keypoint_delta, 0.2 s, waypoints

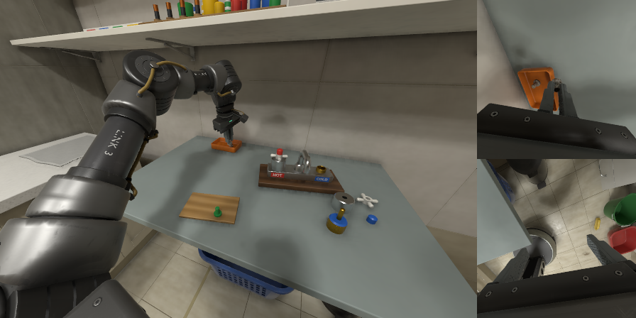R 502 248 17, 0 100 0, 86 0 -51, 110. L -42 278 675, 6 95 30, -69 26 -68, 10. Base. Head 31 29. Camera 366, 0 49 87, 100 0 0

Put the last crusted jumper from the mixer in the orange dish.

R500500500 L482512531509488533499492514 E500500
